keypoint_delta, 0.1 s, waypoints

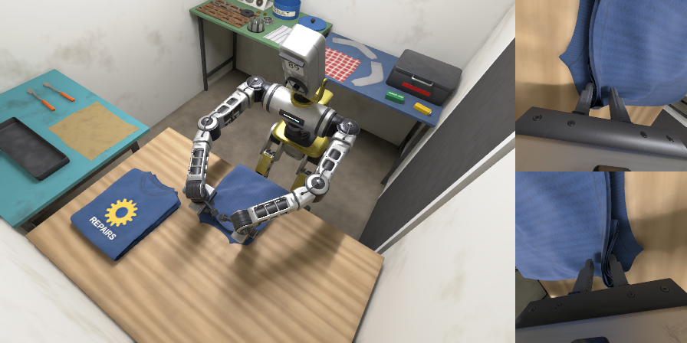R -120 1023 567, 16 96 23, -53 28 -80, 28. L 46 1023 456, 15 96 23, 54 -28 80, 28. Base. Camera 1841, 7 80 60, 100 -8 0

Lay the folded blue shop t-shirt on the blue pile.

R495496492485512479484501477 L495497494485512477484500475 B500500500
